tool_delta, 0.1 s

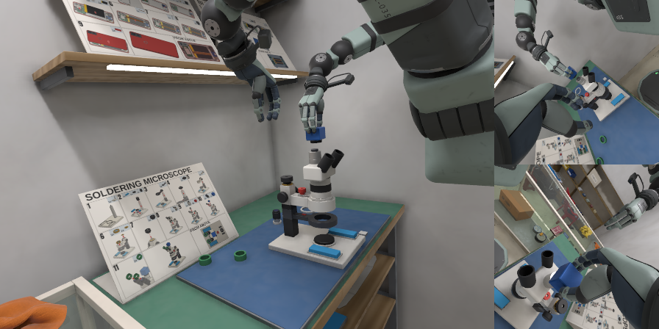R 185 57 779, 0 100 1, -61 0 -80, 37, tips 13 14 105, 20 64 105, 5 64 105, -8 35 47. L 41 6 594, 1 100 0, -59 1 -81, 30, tips 12 -18 105, 20 -60 105, 5 -61 105, -9 -34 55. Base. Camera 420, -2 18 98, 99 11 0

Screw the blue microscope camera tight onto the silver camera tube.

R500510506500499504485t501517497i498492499m500492498r500500500 L500500500500500500501t500500500i500500500m500500500r500500500 B500500500
